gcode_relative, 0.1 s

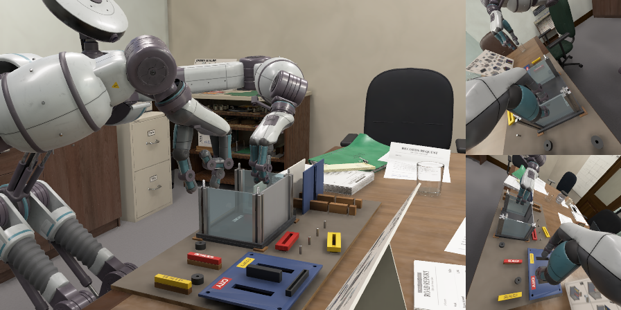R 701 -315 965, -1 0 -100, 47 88 -1, 17, tips 22 32 153, 23 84 155, 9 54 92. L 658 76 876, -1 -4 -100, -2 100 -4, 0, tips 22 -46 154, 35 -67 155, 10 -68 155. Base. Camera 1177 -1154 1223, -43 88 -21, 90 44 -1

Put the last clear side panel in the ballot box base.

T1 G91 G1 X0.0 Y0.0 Z0.0 A0.0 B0.0 C0.0 S16.9
T2 G91 G1 X0.0 Y0.0 Z0.0 A0.0 B0.0 C0.0 S1.0
T2 M100 (index) 0.1 -2.0 -0.1
T2 M100 (middle) 0.0 -2.0 0.0
